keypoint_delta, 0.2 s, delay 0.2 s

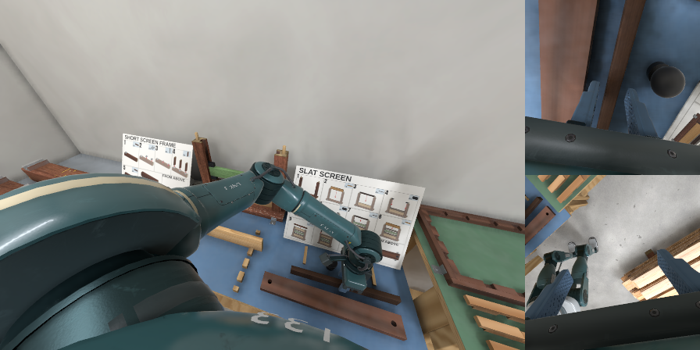R 543 103 -143, 0 100 0, 75 0 -67, 110. L 256 612 233, 0 100 0, 29 0 96, 34. Base. Head 42 38. Camera 648, 0 61 79, 100 0 0

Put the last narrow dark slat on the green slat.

L500514500500500500500500500 B500500500 E499500
